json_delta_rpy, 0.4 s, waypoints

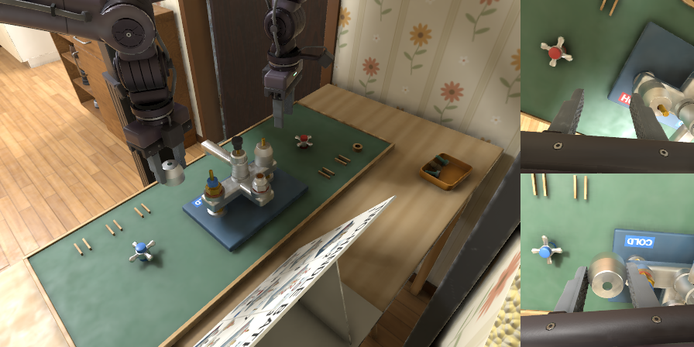R 428 -138 160, 0 0 -100, -27 96 0, 42. L 430 154 163, 1 0 -100, 47 -88 0, 52. Base. Camera 934 -298 580, -60 45 -66, 62 78 -4

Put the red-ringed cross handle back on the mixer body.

{"right": {"position": {"x": 33.1, "y": 60.8, "z": 25.6}, "rotation": {"roll": 0.2, "pitch": 0.0, "yaw": 6.2}, "grip": 0.30}, "left": {"position": {"x": -18.7, "y": 80.8, "z": -64.9}, "rotation": {"roll": 0.1, "pitch": 0.3, "yaw": 15.6}}, "base": {"forward": 0.0, "left": 0.1, "turn_left": 0.0}}
